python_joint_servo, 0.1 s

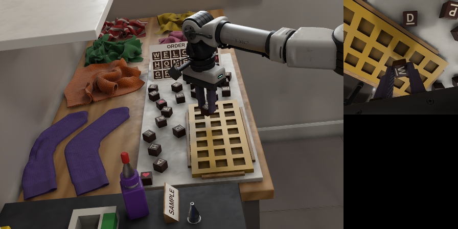R joints -78 82 92 107 98 91 94, 676 200 75, -1 0 -100, 84 -54 -1, 25. Torso joints 688. Camera 485 1137 671, 25 -81 -54, -97 -22 -12
arm.servo_j([-1.370, 1.437, 1.601, 1.870, 1.702, 1.588, 1.639])
arm.gripper.move(0.025)
torso.move(0.688)

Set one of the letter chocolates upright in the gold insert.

arm.servo_j([-1.446, 1.445, 1.596, 1.779, 1.705, 1.580, 1.518])
arm.gripper.move(0.023)
